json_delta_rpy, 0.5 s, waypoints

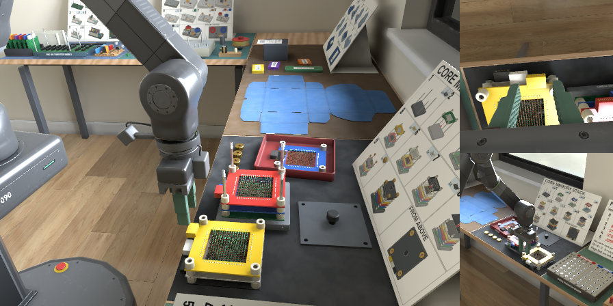R 558 -46 828, 0 0 -100, -14 99 0, 38. Base. Camera 789 -516 1241, -26 83 -50, 96 27 -4

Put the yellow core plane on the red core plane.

{"arm": {"position": {"x": 0.8, "y": -0.3, "z": -40.5}, "rotation": {"roll": -0.1, "pitch": 0.0, "yaw": 0.0}}}
